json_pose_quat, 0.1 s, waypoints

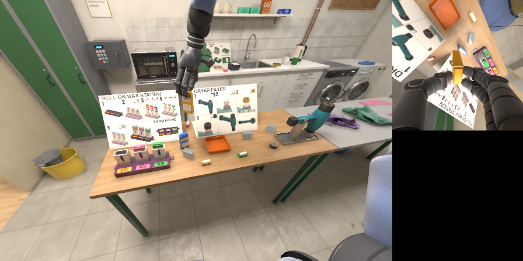R 700 -55 327, 8 21 -97, -81 58 6, 17, tips 0 -20 176, 15 18 178, -15 19 178. Base. Head -8 39. Camera 140 -17 559, 77 -11 -63, -15 -99 0
{"arm": {"position": [0.700, -0.055, 0.327], "rotation": [0.085, -0.452, 0.885, 0.078], "gripper": 0.017, "thumb": [0.000, -0.020, 0.176], "index": [0.015, 0.018, 0.178], "middle": [-0.015, 0.019, 0.178]}, "base": [0.000, 0.000, 0.000], "head": [-0.146, 0.678]}

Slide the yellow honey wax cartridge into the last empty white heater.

{"arm": {"position": [0.670, 0.038, 0.318], "rotation": [0.077, -0.531, 0.839, 0.091], "gripper": 0.003, "thumb": [0.000, -0.007, 0.171], "index": [0.015, 0.007, 0.174], "middle": [-0.015, 0.010, 0.175]}, "head": [-0.139, 0.678]}
